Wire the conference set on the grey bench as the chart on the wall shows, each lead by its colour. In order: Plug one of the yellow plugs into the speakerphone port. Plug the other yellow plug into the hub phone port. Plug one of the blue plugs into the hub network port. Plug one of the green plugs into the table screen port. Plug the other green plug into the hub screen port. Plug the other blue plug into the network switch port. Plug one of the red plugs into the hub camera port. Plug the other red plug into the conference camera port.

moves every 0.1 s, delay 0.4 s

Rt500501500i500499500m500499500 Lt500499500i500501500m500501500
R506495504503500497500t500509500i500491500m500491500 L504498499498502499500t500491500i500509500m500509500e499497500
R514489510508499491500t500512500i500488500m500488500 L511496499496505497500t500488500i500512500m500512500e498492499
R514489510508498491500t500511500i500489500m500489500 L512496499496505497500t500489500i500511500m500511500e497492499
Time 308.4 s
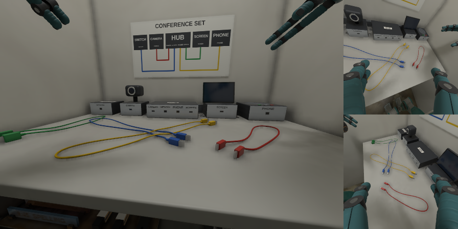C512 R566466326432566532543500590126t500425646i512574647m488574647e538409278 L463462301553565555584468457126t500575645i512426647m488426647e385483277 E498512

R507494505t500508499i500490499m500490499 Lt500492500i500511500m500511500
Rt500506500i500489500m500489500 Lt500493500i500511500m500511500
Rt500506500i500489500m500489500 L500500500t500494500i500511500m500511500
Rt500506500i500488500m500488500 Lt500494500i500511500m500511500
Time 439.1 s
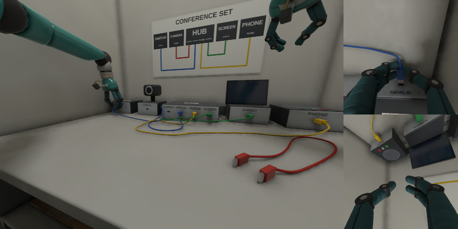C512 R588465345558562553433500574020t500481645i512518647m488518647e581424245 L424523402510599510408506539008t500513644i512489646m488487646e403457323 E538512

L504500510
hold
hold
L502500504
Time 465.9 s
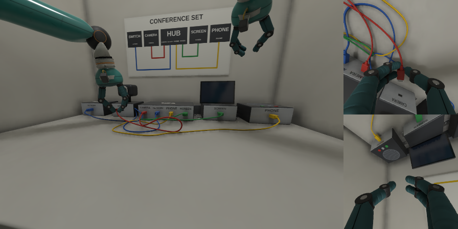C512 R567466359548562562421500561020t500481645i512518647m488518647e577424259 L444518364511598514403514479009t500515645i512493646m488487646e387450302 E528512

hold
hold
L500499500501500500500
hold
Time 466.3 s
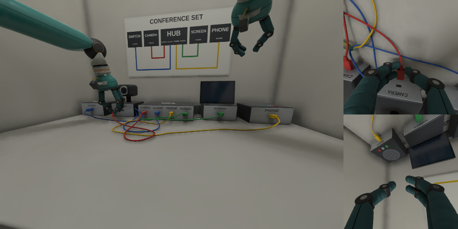C512 R567466359548562562421500561020t500481645i512518647m488518647e577424259 L437522375513598516401511510009t500515645i512493646m488487646e388452304 E528512

hold
hold
L502500506
L503500512500501500500
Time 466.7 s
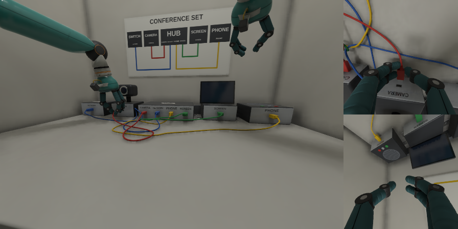C512 R567466359548562562421500561020t500481645i512518647m488518647e577424259 L437523376512598517401510513009t500515645i512493646m488487646e389452305 E528512

L503500512
L502500510
L501500507
L501500505
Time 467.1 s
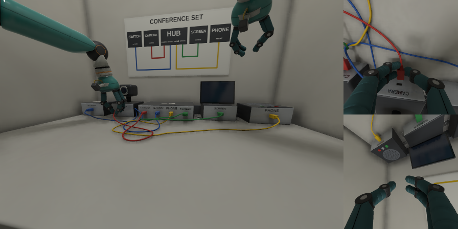C512 R567466359548562562421500561020t500481645i512518647m488518647e577424259 L437523378513598518401510513009t500515645i512493646m488487646e389452305 E528512

L501499507
L501500509
L501500511
L502499512
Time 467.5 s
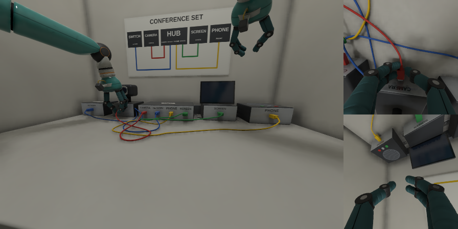C512 R567466359548562562421500561020t500481645i512518647m488518647e577424259 L438523381513598517401510514008t500515645i512493646m488487646e392453308 E528512

L502499511
hold
hold
L501499507
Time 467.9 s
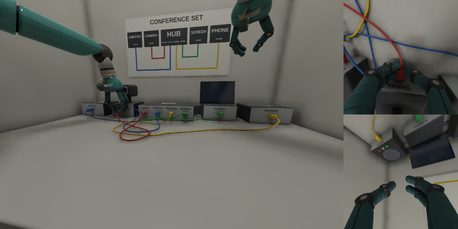C512 R567465359548562562421500561020t500481645i512518647m488518647e577424259 L438523383512598517401510514008t500515645i512493646m488486646e393454310 E528512

L500499505
L500499504
L500499504
Lt500488495i500507497m500509497
Lt500498498i500495499m500500499
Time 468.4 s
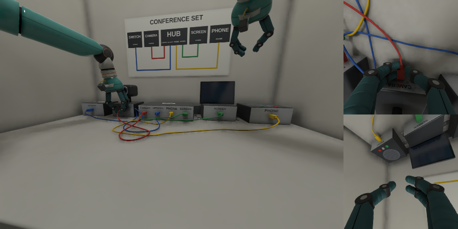C512 R567465359548562562421500561020t500481645i512518647m488518647e577424259 L439523384512598516401510514008t500515645i512493646m488487646e394454311 E528512

Lt500506501i500488501m500493501
Lt500507501i500487501m500493501
Lt500508501i500487501m500494500
Lt500503500i500494500m500497500
Li500499500
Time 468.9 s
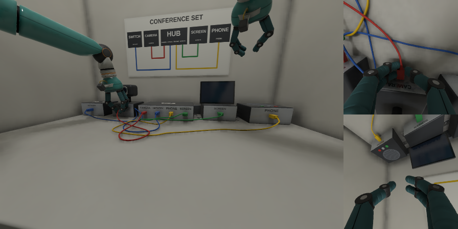C512 R567466359548562562421500561020t500481645i512518647m488518647e577424259 L438523383512598517401510514010t500515645i512491646m488486646e393454310 E528512

Lm500499500
L500500499
L500499499
L499494498
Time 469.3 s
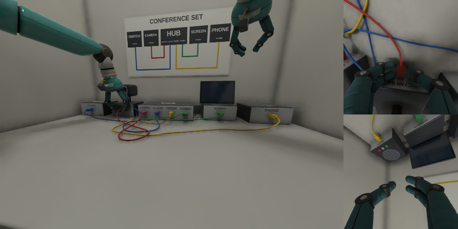C512 R567466359548562562421500561020t500481645i512518647m488518647e577424259 L438523384513598518401510514027t500523645i512478647m488479646e393454310 E528512

L499487497
L500479498m500501500
L501474498t500505500i500495500m500495500
L499470492t500513500i500487500m500487500
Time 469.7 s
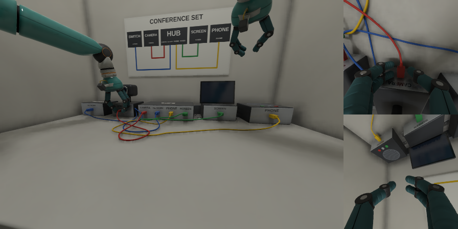C512 R567466359548562562421500561020t500481645i512518647m488518647e577424259 L438522384513598518401510514027t500523645i512479647m488479646e393454310 E528512

L497469484t500517500i500483500m500483500
L495469473
L495469467t500507500
L495475469
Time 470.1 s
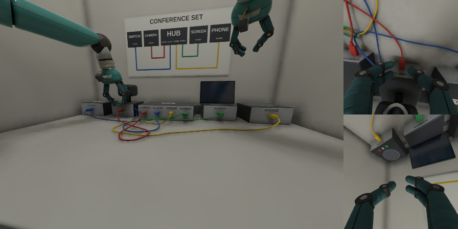C512 R567466359548562562421500561020t500481645i512518647m488518647e577424259 L438513382513598518402510514031t500525645i512476647m488477646e392452308 E528512

L496481476
L498490487
hold
L500500500
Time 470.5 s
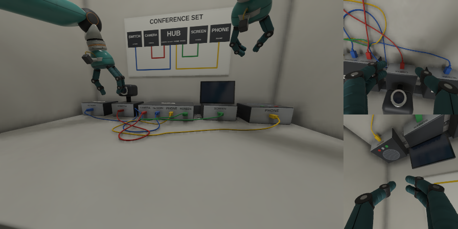C512 R567466359548562562421500561020t500481645i512518647m488518647e577424259 L436499371512598518401510514061t500540645i512462647m488462646e386448301 E528512

hold
hold
hold
hold
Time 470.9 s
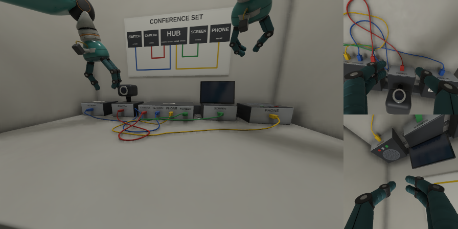C512 R567466359548562562421500561020t500481645i512518647m488518647e577424259 L436496366513598518401510514061t500540645i512461647m488461646e383447296 E528512

hold
hold
hold
hold
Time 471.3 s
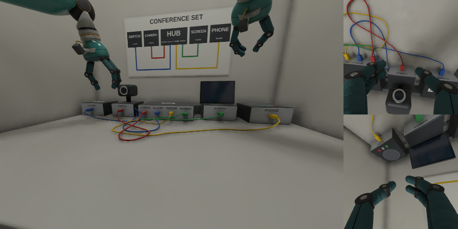C512 R567466359548562562421500561020t500481645i512518647m488518647e577424259 L436496366513598518401510514061t500540645i512461647m488461646e383447296 E528512

hold
hold
hold
hold
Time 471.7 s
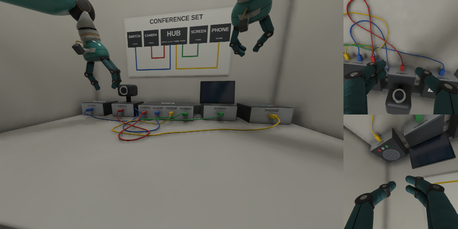C512 R567466359548562562421500561020t500481645i512518647m488518647e577424259 L436496366513598518401510514061t500540645i512461647m488461646e383447296 E528512

done
